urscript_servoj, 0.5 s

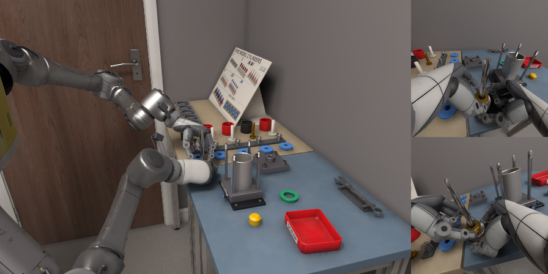R joints 31 25 -59 110 -10 -59 124, 618 51 16, 31 75 -59, 93 -38 1, 27, tips 13 19 134, 16 77 135, 7 48 68, -11 47 60. L joints 47 52 -66 120 24 -50 106, 621 60 47, 3 -61 -79, -100 -6 0, 17, tips 14 -25 134, 16 -70 135, 7 -48 68, -11 -46 60. Torso joints 651. Base. Camera 444 -740 500, 21 89 -42, 97 -24 -2
servoj([0.5339, 0.4347, -1.0289, 1.9125, -0.1749, -1.0282, 2.1581]) # right
rq_move(188) # right
set_thumb([0.013, 0.019, 0.134]) # right
set_index([0.016, 0.077, 0.135]) # right
set_middle([0.007, 0.048, 0.068]) # right
set_ring([-0.011, 0.047, 0.060]) # right
servoj([0.8195, 0.9072, -1.1582, 2.0898, 0.4136, -0.8704, 1.8521]) # left
rq_move(212) # left
set_thumb([0.014, -0.025, 0.134]) # left
set_index([0.016, -0.070, 0.135]) # left
set_middle([0.007, -0.048, 0.068]) # left
set_ring([-0.011, -0.046, 0.060]) # left
set_torso([0.651])
set_base([0.000, 0.000, 0.0000])

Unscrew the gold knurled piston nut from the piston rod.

servoj([0.5339, 0.4330, -1.0293, 1.9071, -0.1762, -1.0280, 2.1586]) # right
rq_move(226) # right
set_thumb([0.019, 0.045, 0.128]) # right
set_index([0.019, 0.053, 0.128]) # right
set_ring([-0.011, 0.046, 0.061]) # right
servoj([0.7411, 0.7504, -1.1227, 2.1449, 0.1393, -1.3180, 2.1751]) # left
rq_move(248) # left
set_thumb([0.014, -0.036, 0.132]) # left
set_index([0.019, -0.057, 0.132]) # left
set_ring([-0.011, -0.046, 0.061]) # left
set_base([0.000, 0.000, 0.0003])
